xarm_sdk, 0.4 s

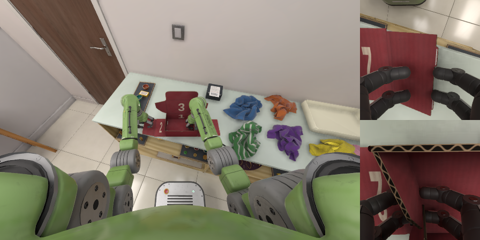R 525 -95 6, 1 0 -100, -2 100 0, 0, tips 18 -10 130, 18 7 130, -18 9 130, -18 -9 131. L 522 237 28, 0 -12 -99, 1 99 -12, 28, tips 18 24 132, 18 -20 130, -18 -20 131, -18 24 132. Base. Head 0 57. Camera 100 1 760, 54 0 -84, 0 -100 0
right.set_servo_cartesian([525.0, -95.2, 6.3, -179.9, 0.7, -179.1])
right.set_gripper_position(2)
right.move_thumb(18.2, -9.8, 129.8)
right.move_index(18.4, 6.5, 130.3)
right.move_middle(-18.4, 9.2, 129.9)
right.move_ring(-18.4, -8.5, 130.9)
left.set_servo_cartesian([522.3, 236.9, 28.4, -173.3, 0.1, 179.6])
left.set_gripper_position(191)
left.move_thumb(17.9, 24.1, 132.0)
left.move_index(18.4, -20.3, 130.4)
left.move_middle(-18.4, -20.5, 130.6)
left.move_ring(-18.4, 24.0, 131.7)
base.move(0.0, 0.0, 0.0)
head.move(0.1, 57.3)

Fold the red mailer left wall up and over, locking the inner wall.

right.set_servo_cartesian([523.1, -93.8, -2.4, -180.0, 0.1, -179.0])
right.set_gripper_position(3)
right.move_thumb(18.2, -3.8, 126.5)
right.move_index(18.4, -2.2, 124.7)
right.move_middle(-18.4, -2.1, 125.1)
right.move_ring(-18.4, 4.1, 124.0)
left.set_servo_cartesian([523.1, 204.9, 66.6, -162.5, -0.2, 179.5])
left.set_gripper_position(112)
left.move_thumb(18.0, 17.9, 128.7)
left.move_index(18.4, -14.3, 128.5)
left.move_middle(-18.4, -14.5, 128.6)
left.move_ring(-18.4, 16.5, 128.6)
head.move(0.0, 57.4)
